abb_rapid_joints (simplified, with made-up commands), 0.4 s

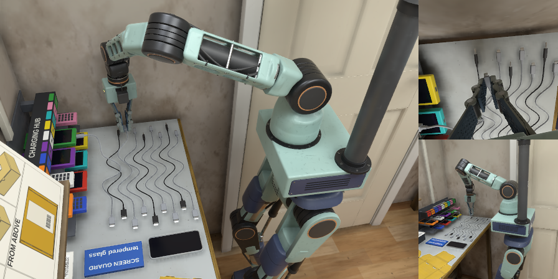R joints -2 64 -53 90 59 57 7, 498 -289 73, 1 0 -100, -97 -22 -1, 11. Torso joints 434. Base. Camera 416 746 929, -15 -73 -67, -98 17 3
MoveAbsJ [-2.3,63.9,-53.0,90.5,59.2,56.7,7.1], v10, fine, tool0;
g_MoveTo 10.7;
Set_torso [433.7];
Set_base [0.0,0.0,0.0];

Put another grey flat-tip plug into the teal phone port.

MoveAbsJ [-7.1,58.0,-53.1,88.6,51.5,60.0,-10.8], v200, fine, tool0;
g_MoveTo 0.0;
Set_base [0.1,0.0,0.0];
